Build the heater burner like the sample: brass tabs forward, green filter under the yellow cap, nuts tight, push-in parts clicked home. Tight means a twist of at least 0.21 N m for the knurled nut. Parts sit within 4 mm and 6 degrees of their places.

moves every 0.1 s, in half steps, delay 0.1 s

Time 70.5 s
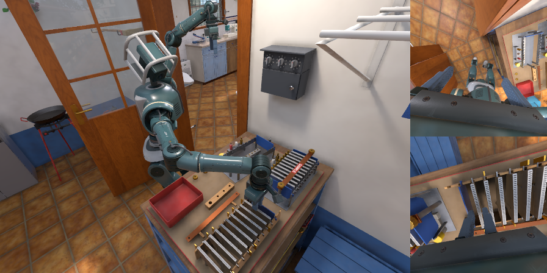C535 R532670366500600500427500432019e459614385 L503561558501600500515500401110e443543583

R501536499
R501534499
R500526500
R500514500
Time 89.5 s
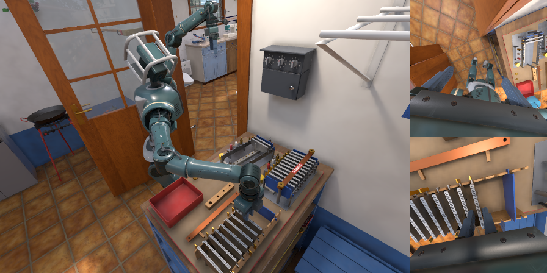C535 R522669356500600500574500568019e451614382 L503561558501600500515500401110e443543583

R501530499499498501500
R500536500
R500534500
R500524500
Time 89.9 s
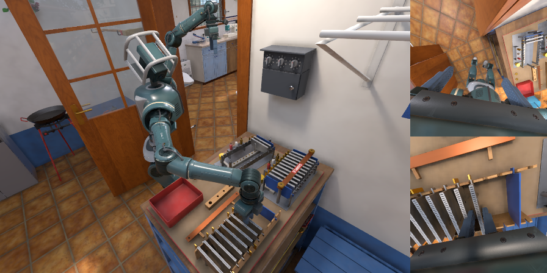C535 R522676356500600499573501568019e452615382 L503561558501600500515500401110e443543583

R500514500
hold
R500502500
R500500500500500500481
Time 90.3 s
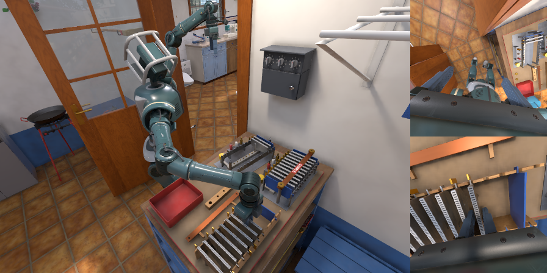C535 R522678356500600499573501568019e452615382 L503561558501600501515500401110e443543583

hold
hold
hold
hold
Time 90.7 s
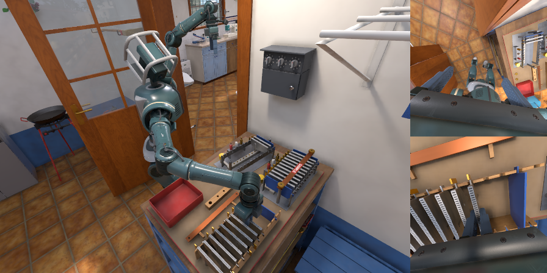C535 R522678356500600499573501568008e452615382 L503561558501600501515500401110e443543583

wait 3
R500476500
R501450501
R501424507
R503412517
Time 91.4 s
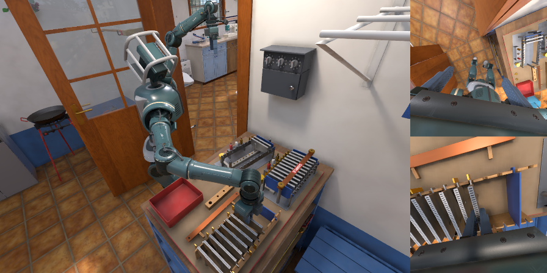C535 R522673356500600499573501568008e451615382 L503561557501600501515500401110e443543583

R513426547500502500500
R524452578
R529474595501504501500e514492506
R531488602501504501500e521492507
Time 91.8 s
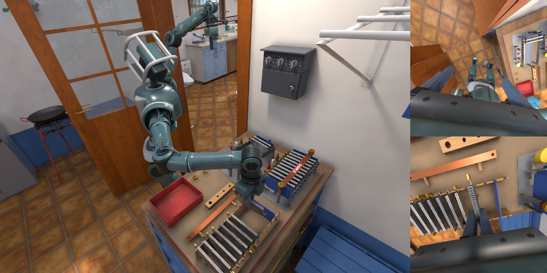C535 R526657368500600499574500567008e453613382 L503561558500600501515500401110e443542583

R532496603500504500500e525494509
R532498603500504500500e531496511
R532496603501506501500e540496514
R532494603e542494517
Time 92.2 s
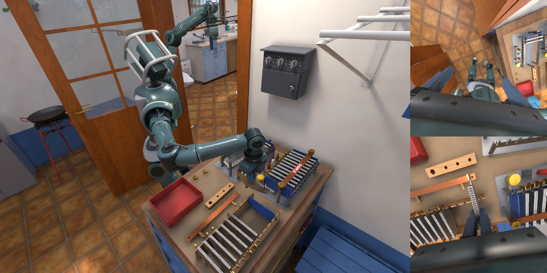C535 R531656389500600499576501565008e457612384 L503561558501600501515500401110e443542584

R532494603501504499500e544492519
R532494603500504500500
R532494603500504500500
R532496603500504500500
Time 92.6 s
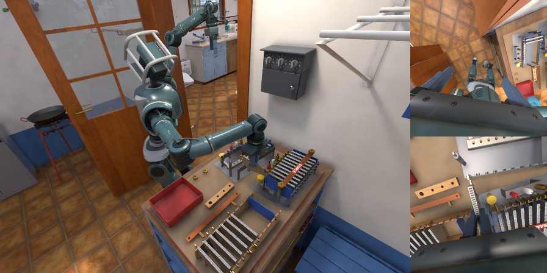C535 R539654415500600499579501562008e470610390 L503561557501600501515500401110e443542583

R532496603500506500500
R531494602
R532494603501504499500
R531496602501504499500
